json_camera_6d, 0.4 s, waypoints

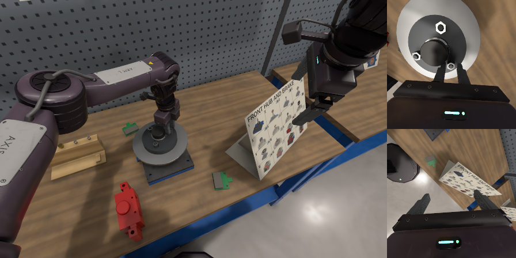R 234 -71 403, 0 38 92, 19 -91 38, 110. L -97 -5 748, 0 64 77, 42 -70 57, 27. Base. Head 0 50. Camera 720, 0 -63 -77
{"right": {"position": [0.234, -0.071, 0.403], "rotation": [-0.981, -0.177, 0.074, 0.191, -0.907, 0.376], "gripper": 0.110}, "left": {"position": [-0.097, -0.005, 0.748], "rotation": [-0.905, -0.325, 0.273, 0.424, -0.700, 0.574], "gripper": 0.027}, "base": [0.000, 0.000, 0.000], "head": [-0.001, 0.879]}

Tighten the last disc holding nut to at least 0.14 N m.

{"right": {"position": [0.233, -0.071, 0.403], "rotation": [-0.983, -0.169, 0.069, 0.183, -0.908, 0.377], "gripper": 0.110}, "left": {"position": [-0.097, -0.003, 0.749], "rotation": [-0.940, -0.262, 0.220, 0.342, -0.726, 0.597], "gripper": 0.027}, "base": [0.000, 0.000, 0.000], "head": [0.010, 0.879]}
